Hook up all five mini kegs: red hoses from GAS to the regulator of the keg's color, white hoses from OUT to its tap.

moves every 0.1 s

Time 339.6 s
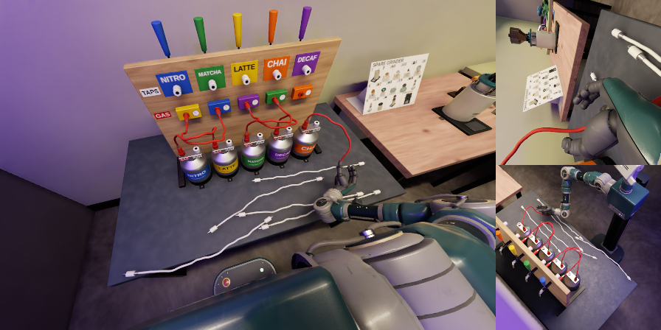C556 R604648346517468593585552502056t515511624i524582626m506582625r490540566l479539560e611588272 E484556

R491508489524505516500
R491504488524505516500
R491501488523504516500
R492499488524504516500
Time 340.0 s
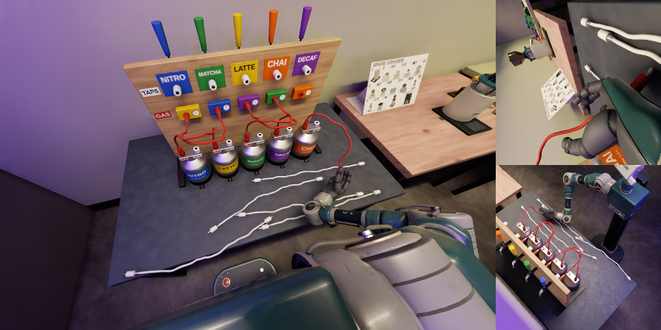C556 R601648340534443575571567519056t515511624i524582626m506582625r490540566l479539560e606599270 E484556

R492497489524505516500
R492496489524505516500
R492495489524504516500
R492494490524505516500
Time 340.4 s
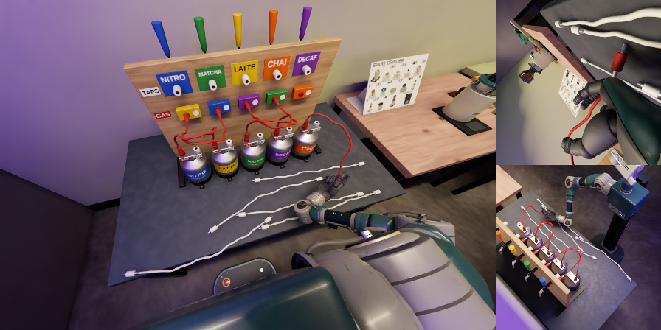C556 R598646335554431548556572540056t515511624i524582626m506582625r490540566l479539560e601606268 E484556

R492493490524505516500e490516488
R492493490524505515500e488521479
R493493489523506515500e485523475
R493492490523506516500e482523474
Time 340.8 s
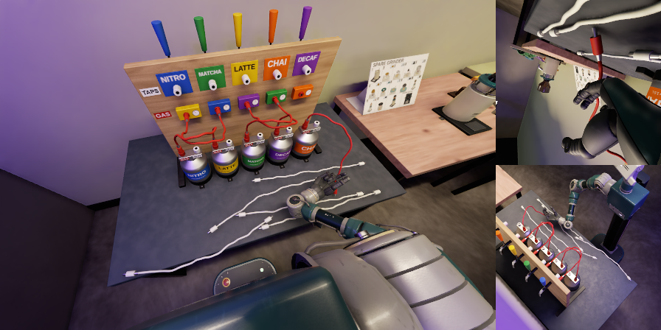C556 R596644330571433521546567559056t515511624i524582626m506582625r490540566l479539560e596614260 E484556

R493491491524506515500e479523473
R494491490524506515500e475523473
R494491490523506515500e472522473
R494490490523506515500e468522474
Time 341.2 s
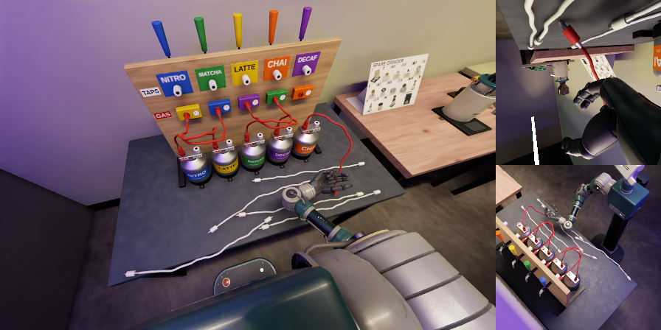C556 R594641324587453489537549579056t515511624i524582626m506582625r490540566l479539560e585625249 E484556

R495489490523507515500e463521475
R496490489523507515500e463518478
R496490488523507515500e473512486
R497491488523508515500e473510488
